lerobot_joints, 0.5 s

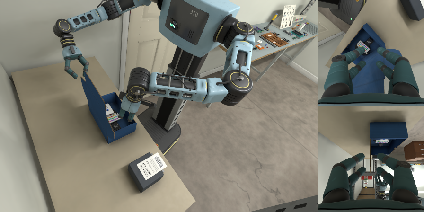R joints 22 50 -23 81 101 -72 -167, 511 -256 196, 18 74 -64, -97 24 0, 27, tips 19 -21 131, 19 22 131, -19 21 131, -19 -21 131. L joints 78 30 -87 83 90 -78 -97, 510 78 232, -6 -20 -98, 85 50 -16, 26, tips 19 21 131, 19 -21 131, -19 -21 131, -19 21 131. Torso joints 840. Base. Camera 832 366 811, -59 -29 -75, -64 74 21
{"right_j1.pos": 22.0, "right_j2.pos": 49.6, "right_j3.pos": -23.4, "right_j4.pos": 81.0, "right_j5.pos": 101.3, "right_j6.pos": -72.3, "right_j7.pos": -167.1, "right_grip.pos": 24, "right_thumb_x.pos": 18.8, "right_thumb_y.pos": -21.5, "right_thumb_z.pos": 131.0, "right_index_x.pos": 18.6, "right_index_y.pos": 21.6, "right_index_z.pos": 131.1, "right_middle_x.pos": -18.6, "right_middle_y.pos": 20.9, "right_middle_z.pos": 130.8, "right_ring_x.pos": -18.6, "right_ring_y.pos": -20.8, "right_ring_z.pos": 130.7, "left_j1.pos": 78.0, "left_j2.pos": 30.2, "left_j3.pos": -87.3, "left_j4.pos": 83.1, "left_j5.pos": 90.0, "left_j6.pos": -78.0, "left_j7.pos": -97.3, "left_grip.pos": 23, "left_thumb_x.pos": 18.6, "left_thumb_y.pos": 20.9, "left_thumb_z.pos": 131.1, "left_index_x.pos": 18.6, "left_index_y.pos": -20.8, "left_index_z.pos": 131.3, "left_middle_x.pos": -18.6, "left_middle_y.pos": -20.8, "left_middle_z.pos": 131.1, "left_ring_x.pos": -18.6, "left_ring_y.pos": 20.8, "left_ring_z.pos": 131.2, "t1.pos": 840.3, "forward.pos": 0.0, "left.pos": 0.0, "turn_left.pos": 0.0}

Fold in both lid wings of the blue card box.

{"right_j1.pos": 21.9, "right_j2.pos": 49.6, "right_j3.pos": -23.3, "right_j4.pos": 81.0, "right_j5.pos": 101.4, "right_j6.pos": -72.4, "right_j7.pos": -167.1, "right_grip.pos": 24, "right_thumb_x.pos": 18.8, "right_thumb_y.pos": -21.5, "right_thumb_z.pos": 130.9, "right_index_x.pos": 18.6, "right_index_y.pos": 21.2, "right_index_z.pos": 130.6, "right_middle_x.pos": -18.6, "right_middle_y.pos": 21.0, "right_middle_z.pos": 130.9, "right_ring_x.pos": -18.6, "right_ring_y.pos": -20.7, "right_ring_z.pos": 130.8, "left_j1.pos": 79.6, "left_j2.pos": 17.5, "left_j3.pos": -82.3, "left_j4.pos": 51.6, "left_j5.pos": 93.2, "left_j6.pos": -82.4, "left_j7.pos": -159.5, "left_grip.pos": 24, "left_thumb_x.pos": 18.6, "left_thumb_y.pos": 20.8, "left_thumb_z.pos": 131.2, "left_index_x.pos": 18.6, "left_index_y.pos": -21.2, "left_index_z.pos": 131.3, "left_middle_x.pos": -18.6, "left_middle_y.pos": -21.1, "left_middle_z.pos": 131.2, "left_ring_x.pos": -18.6, "left_ring_y.pos": 21.2, "left_ring_z.pos": 131.3, "t1.pos": 840.3, "forward.pos": 0.1, "left.pos": 0.0, "turn_left.pos": 0.0}
